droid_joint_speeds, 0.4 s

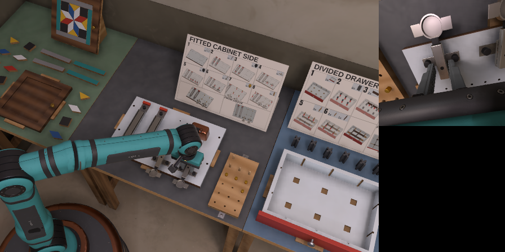R joints 59 3 104 0 72 -47, 383 -527 47, 1 0 -100, 21 98 0, 26. Camera -249 -678 1425, 51 11 -85, 21 -98 -1

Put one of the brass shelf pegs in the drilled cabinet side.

[0.04, 0.07, -0.18, 0.00, 0.11, -0.04, 0.76]
